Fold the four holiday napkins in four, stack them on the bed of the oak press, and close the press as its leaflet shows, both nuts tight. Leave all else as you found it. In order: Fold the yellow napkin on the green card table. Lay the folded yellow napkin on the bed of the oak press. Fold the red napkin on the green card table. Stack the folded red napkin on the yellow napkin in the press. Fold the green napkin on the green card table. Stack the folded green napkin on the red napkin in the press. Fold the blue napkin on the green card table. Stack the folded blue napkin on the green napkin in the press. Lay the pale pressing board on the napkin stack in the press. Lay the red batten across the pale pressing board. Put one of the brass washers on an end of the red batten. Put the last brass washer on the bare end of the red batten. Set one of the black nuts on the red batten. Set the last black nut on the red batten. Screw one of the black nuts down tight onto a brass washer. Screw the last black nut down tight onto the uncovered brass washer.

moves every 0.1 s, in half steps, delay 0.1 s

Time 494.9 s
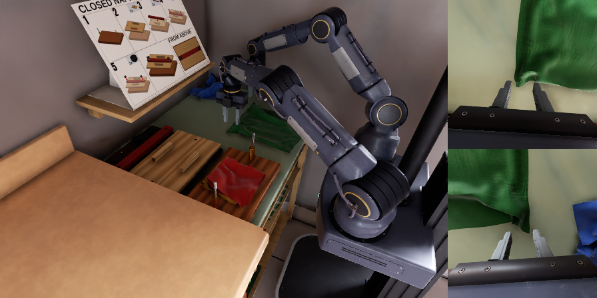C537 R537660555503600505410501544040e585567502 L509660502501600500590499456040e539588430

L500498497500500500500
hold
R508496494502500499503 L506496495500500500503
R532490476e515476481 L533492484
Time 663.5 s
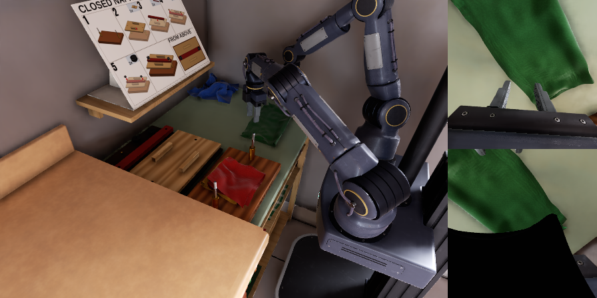C537 R562659530492599506462491592044e608548487 L530662512501600498538498408044e544590437

R507502469498534504503 L507502515500534500503
R500506467496536505500 L507506515500534500500
R500508467496536505500 L507506515502534499500
R503506468496534505500e493498475 L507506515502534499500
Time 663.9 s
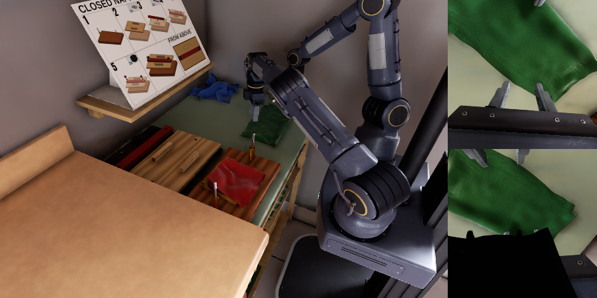C537 R564660525490599506488492599044e610546483 L532663515501600499514498401047e546593440

R503506468496534505500 L508506517500534500500
R501506466496536505500 L509506515501536502500
R501506466495536506500 L508506517503536500500
R501506466496536508500 L507504515502534499503
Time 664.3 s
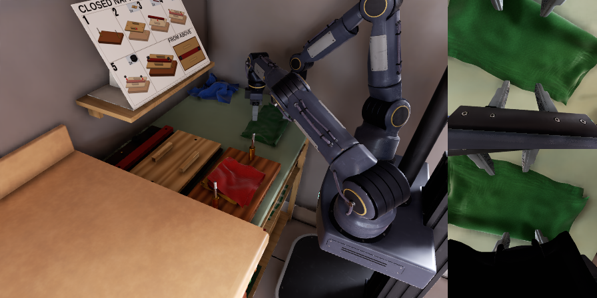C537 R564661518488599507514495599047e609545478 L533665519501600499488499401047e548598443

R501506466496536505503 L508506517500534500500
R501506466496536505500 L508506517500534500500
R501506469496532505500 L507506512502532499500
R501504479498520504500 L506504508502522499500
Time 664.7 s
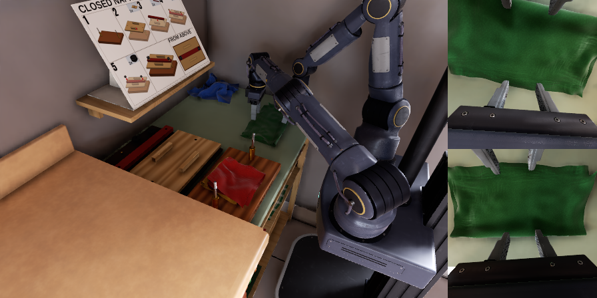C537 R564663511485599508539499592047e609545473 L534666523501600498464499407050e552605447

hold
hold
R502498499500500500500
hold
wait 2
